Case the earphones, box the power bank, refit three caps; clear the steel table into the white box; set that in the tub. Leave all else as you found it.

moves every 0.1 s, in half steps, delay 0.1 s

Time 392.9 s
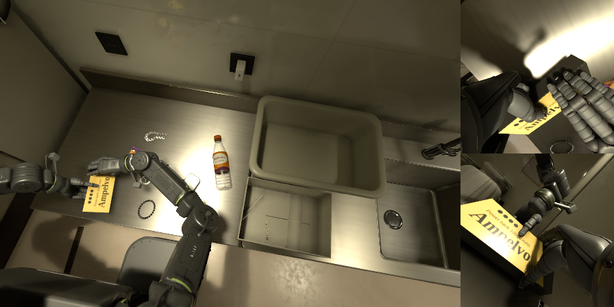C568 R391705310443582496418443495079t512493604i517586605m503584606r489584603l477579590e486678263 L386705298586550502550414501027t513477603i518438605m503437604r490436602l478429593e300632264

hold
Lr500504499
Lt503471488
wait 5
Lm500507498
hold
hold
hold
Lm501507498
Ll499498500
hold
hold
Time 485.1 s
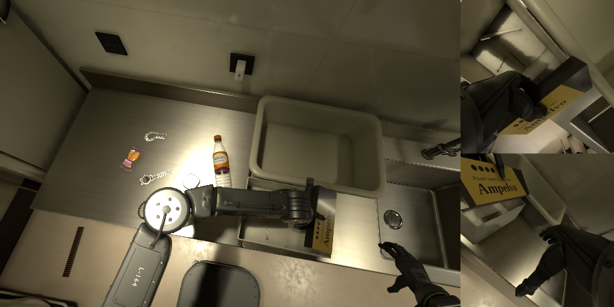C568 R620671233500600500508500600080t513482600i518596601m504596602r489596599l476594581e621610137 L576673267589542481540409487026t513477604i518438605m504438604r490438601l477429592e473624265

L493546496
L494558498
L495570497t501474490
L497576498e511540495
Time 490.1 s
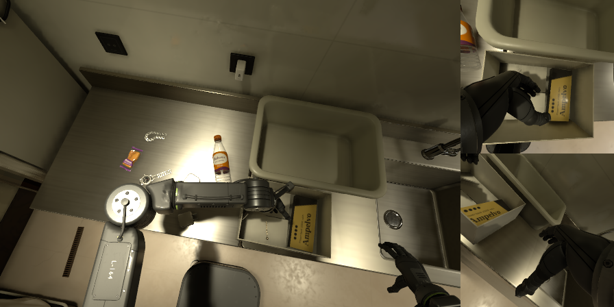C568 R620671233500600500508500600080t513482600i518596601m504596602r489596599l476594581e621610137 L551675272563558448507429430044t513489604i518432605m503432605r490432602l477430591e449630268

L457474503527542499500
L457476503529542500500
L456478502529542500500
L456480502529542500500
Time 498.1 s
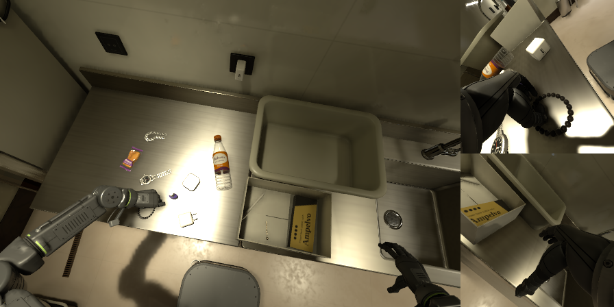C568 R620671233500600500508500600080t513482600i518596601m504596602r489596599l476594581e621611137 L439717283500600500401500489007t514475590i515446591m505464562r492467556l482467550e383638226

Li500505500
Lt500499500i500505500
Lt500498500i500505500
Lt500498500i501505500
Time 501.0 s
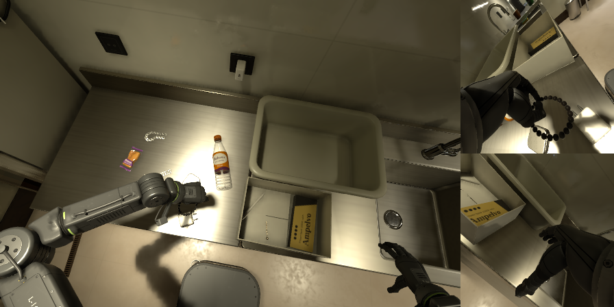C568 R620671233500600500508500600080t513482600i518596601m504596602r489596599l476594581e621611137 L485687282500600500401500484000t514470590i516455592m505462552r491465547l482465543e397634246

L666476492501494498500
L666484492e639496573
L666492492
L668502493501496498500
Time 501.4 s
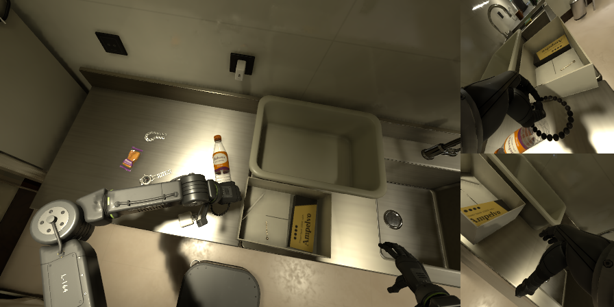C568 R620671233500600500508500600080t513482600i518596601m504596602r489596599l476594581e621611137 L515682281500600500402500482000t514470590i516455592m505462552r491465547l482465543e423633263

L665516494501494498500
L658536494
L646558494e645534505
L614590494501496498500e620550493
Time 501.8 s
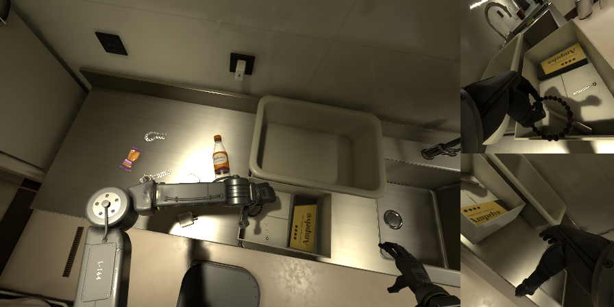C568 R620671233500600500508500600080t513482600i518596601m504596602r489596599l476594581e621610137 L539684281499600500402499480000t514470590i516455592m505462552r491465547l482465543e442635267

L580616495502496497500e589560485
L544626498
L517620499
L503598499501498498500
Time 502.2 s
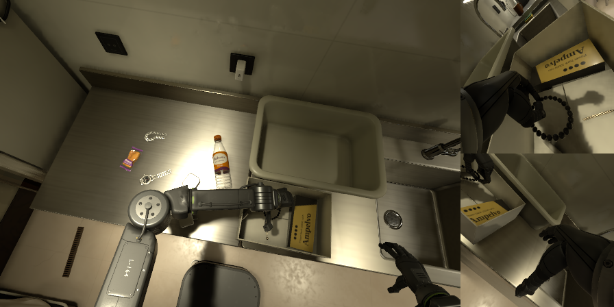C568 R620671233500600500508500600080t513482600i518596601m504596602r489596599l476594581e621610137 L555700280500600500402500478000t514470590i516455592m505462552r491465547l482465543e459643266

L498572499
L498544499
hold
hold
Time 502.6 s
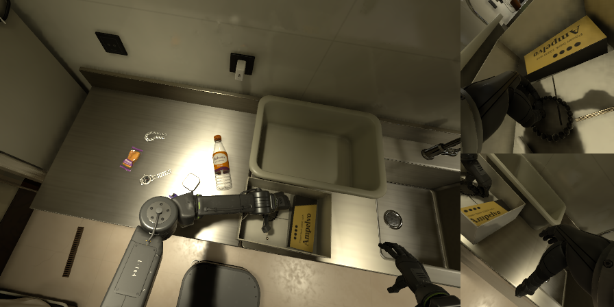C568 R620671233500600500508500600080t513482600i518596601m504596602r489596599l476594581e621610137 L556714280501600500403501478000t514470590i516455592m505462552r491465547l482465543e461651263

hold
Lt502492497i502508495r500499500
hold
hold
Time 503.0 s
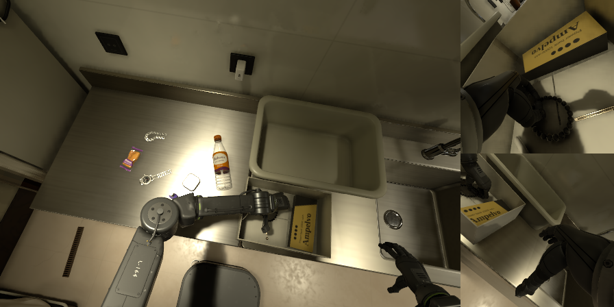C568 R620671233500600500508500600080t513482600i518596601m504596602r489596599l476594581e621610137 L556715280501600501403501478000t515470590i516455592m505462552r491465547l482465543e462652263

hold
L496498499
hold
hold
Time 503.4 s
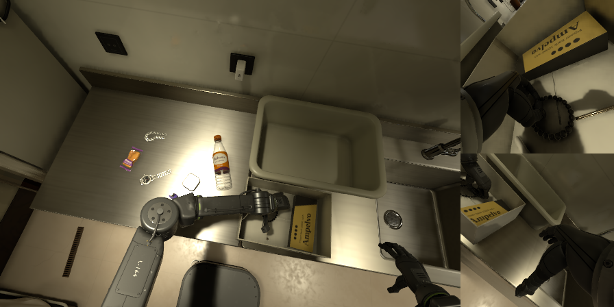C568 R620671233500600500508500600080t513482600i518596601m504596602r489596599l476594581e621610137 L556715281501600501403501478000t515470590i516455592m505462552r491464547l482465543e461652263

L497498498
hold
hold
hold
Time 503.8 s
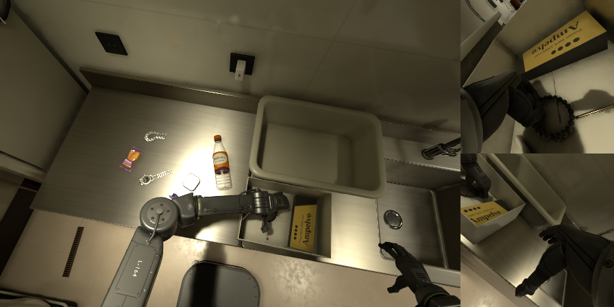C568 R620671233500600500508500600080t513482600i518596601m504596602r489596599l476594581e621610137 L555715281501600501403501477000t515470590i516455592m505462552r491464547l482465543e461652263

hold
Lt501496499i501504498
Lt501500500i500501500
Lt500501500i500499500
Lt500502500i500498500
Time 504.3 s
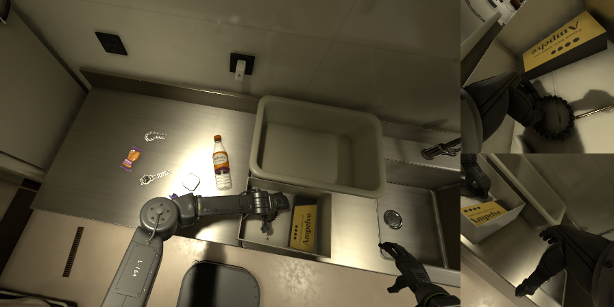C568 R620671233500600500508500600080t513482600i518596601m504596602r489596599l476594581e621610137 L555715281501600501403501478000t515471591i516455592m505462552r491464547l482465543e461652263

Lt500502499i500497499
Lt499505500i499493500m500501502r500500501l500500501
Lt499508501i498490500m500502506r500503503l501503502
Lt499506500m500502506r500502505l500502504
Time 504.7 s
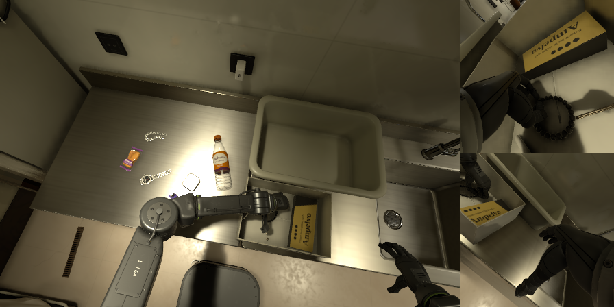C568 R620671233500600500508500600080t513482600i518596601m504596602r489596599l476594581e621610137 L555715281501600501403501478006t515474590i515450592m505462553r491464548l482465543e461652263

Lt499503500i499495500m500501506r500501503l500501503
Lm500500505r500500502l500500502
Lr500500502l500499503
L497496498
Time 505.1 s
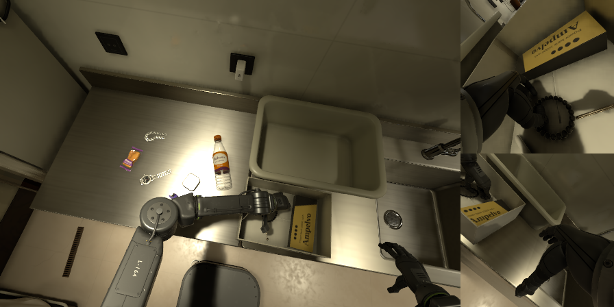C568 R620671233500600500508500600080t513482600i518596601m504596602r489596599l476594581e621610137 L555715280501600501403501478013t514479590i514443592m505464561r492466552l482467547e461652263

Lr500500502l500500502
Lr500500502
L498482499
L498454499r500500502l501500501
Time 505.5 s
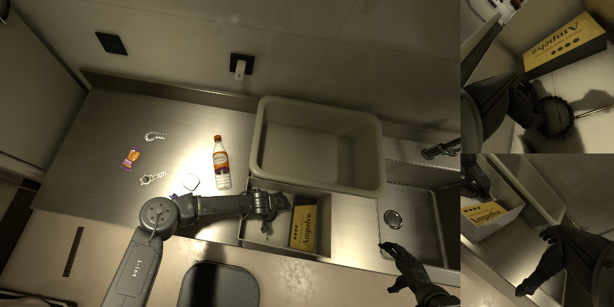C568 R620671233500600500508500600080t513482600i518596601m504596602r489596599l476594581e621610137 L555714280501600501403501477013t514479591i514443592m505464562r492466554l481467549e461651263

L498416499
L497382498l501500501e490436519
L485364504500492500500e477424521
L466362516500480500500e459422518
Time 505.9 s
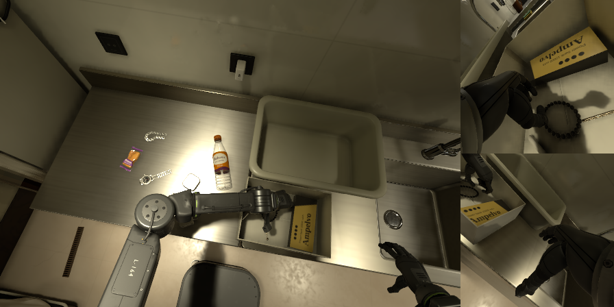C568 R620671233500600500508500600080t513482600i518596601m504596602r489596599l476594581e621610137 L555701281501600501403501477013t514479590i514443592m505464562r492466556l482467550e458643266

L436378532500470500500e438432514
L406398548500462500500e415442509
L381422560499460502500e401456501
L366442567497458501500e393462494
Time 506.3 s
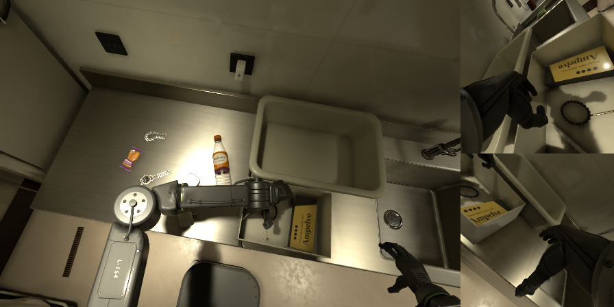C568 R620671233500600500508500600080t513482600i518596601m504596602r489596599l476594581e621610137 L545682286501600501408501462013t514479590i514443592m505464562r492466556l482467550e446633268

L360456570497458501500
L356468572500456500500
L355478574500456500500
L355484574500458500500
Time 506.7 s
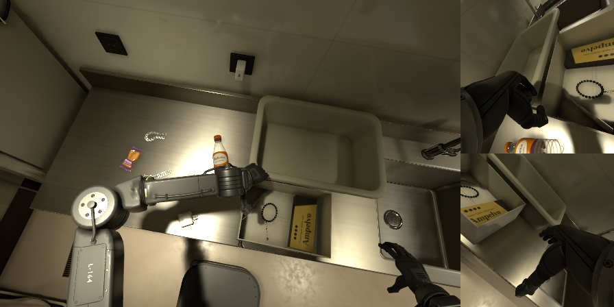C568 R620671233500600500508500600080t513482600i518596601m504596602r489596599l476594581e621610137 L523675297501600501419501441013t514479590i514443592m505464562r492466556l482467550e428629265

L353490573499458502500
L353494573499458502500e418490465
L352498575499456502500
L354500576500456500500
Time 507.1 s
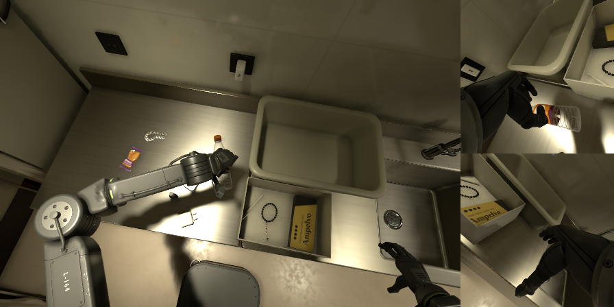C568 R620671233500600500508500600080t513482600i518596601m504596602r489596599l476594581e621611137 L500674310501600500435501424013t514479590i514443592m505464562r492466556l482467550e414628259

L355504574500458500500
L355508574502458501500
L353510573501458503500e460498473
L353512573501458503500
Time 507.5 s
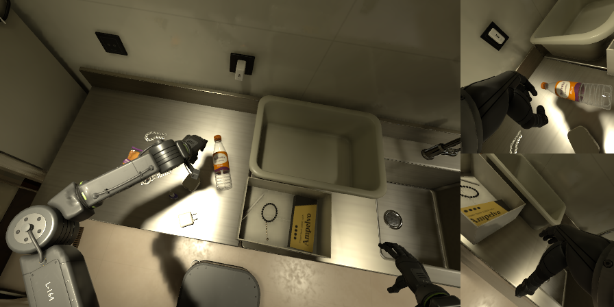C568 R620671233500600500508500600080t513482600i518596601m504596602r489596599l476594581e621611137 L480674320501600500452500412013t514479590i514443592m505464562r492466556l482467550e407629255

L356516572500458500500
L356520572500456500500
L356522572502456501500
L356526572501456503500
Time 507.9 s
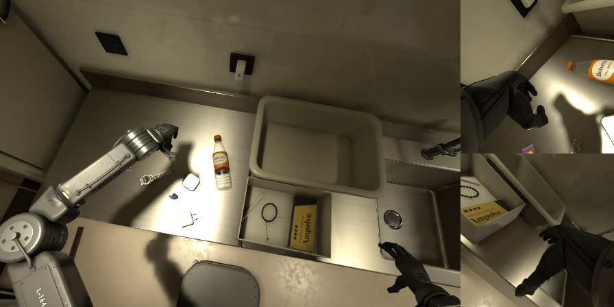C568 R620671233500600500508500600080t513482600i518596601m504596602r489596599l476594581e621611137 L453677334501600499477500403013t514479590i514443592m505464562r492466556l482467550e402630251

L361532571501458503500e511508505
L368536569502460501500
L386540559502464501500
L411544544502470501500
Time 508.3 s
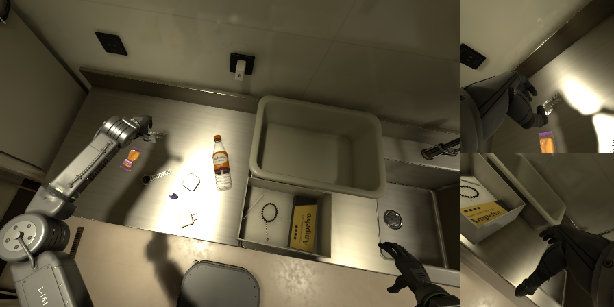C568 R620671233500600500508500600080t513482600i518596601m504596602r489596599l476594581e621610137 L431682345501600499500499400013t514479590i514443592m505464562r492466556l482467550e404632252

L441538528502478501500
L468524515
hold
hold
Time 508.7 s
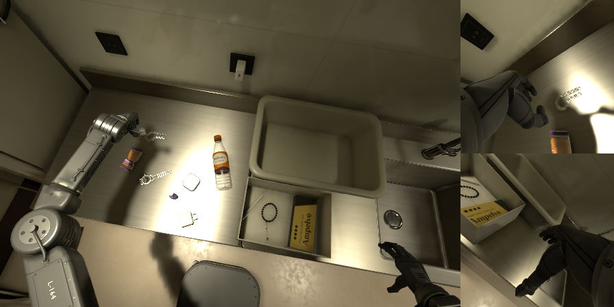C568 R620671233500600500508500600080t513482600i518596601m504596602r489596599l476594581e621610137 L422688350501600500512499401013t514479590i514443592m505464562r492466556l482467550e407634254

hold
L499500497
hold
R498504499 L499504497
R499516497e502520501 L499516497e503514502
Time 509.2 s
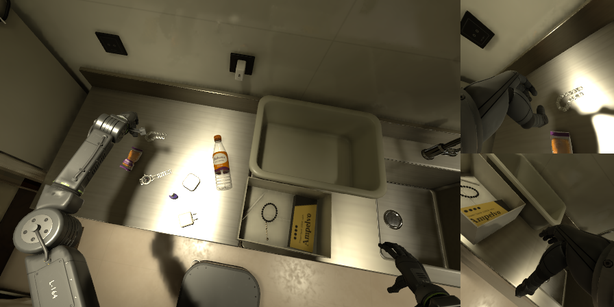C568 R620671233500600500508500600080t513482600i518596601m504596602r489596599l476594581e621610137 L421688350500600500512500401013t514479590i514443592m505464562r492466556l482467550e407634254

R499534497e502534504 L499534497e503530502
R501550498e502544504 L501550498e505544503
R500554500e502550504 L500554500e505552503
R498556499e502554504 L500556500e503556502
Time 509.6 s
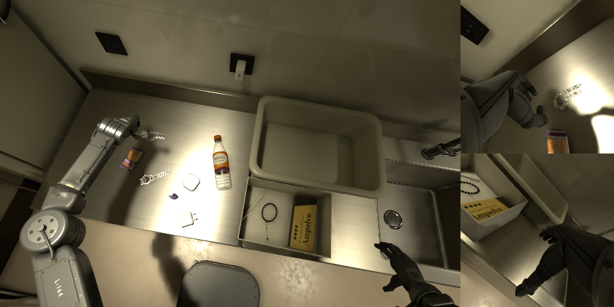C568 R620678233500600500508500600080t513482600i518596601m504596602r489596599l476594581e621616137 L422695350500600500512500401013t514479590i514443592m505464562r492466556l482467550e408640254

R498554499e501556503 L499554497e502556501
R499554497e502558501 L499552497e502556501
R499544497e500554500 L499544497e500550500
R499528497e498542499 L499528497e500538500
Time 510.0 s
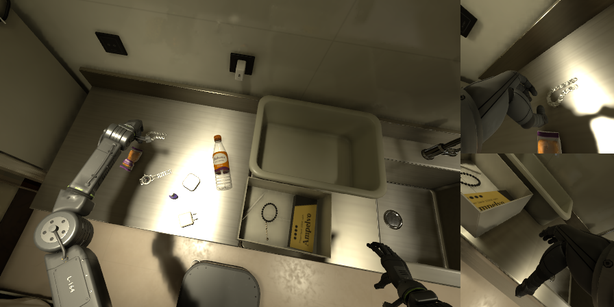C568 R620687233500600500508500600080t513482600i518596601m504596602r489596599l476594581e621625137 L422704350500600500512500401013t514479590i514443592m505464562r492466556l482467550e408649254

hold
hold
hold
hold
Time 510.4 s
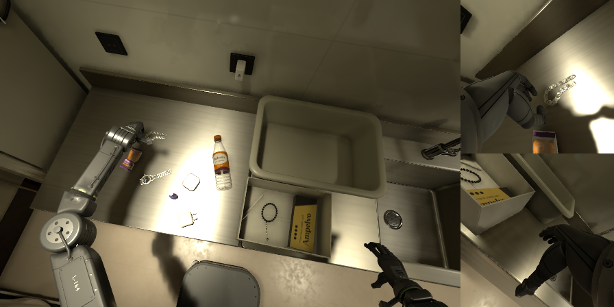C568 R620688233500600500508500600080t513482600i518596601m504596602r489596599l476594581e621628137 L422706350500600500512500401013t514479590i514443592m505464562r492466556l482467550e407651254

L509522501500498500500
L519544503
L519562503
L513564502500498500500
L506546499
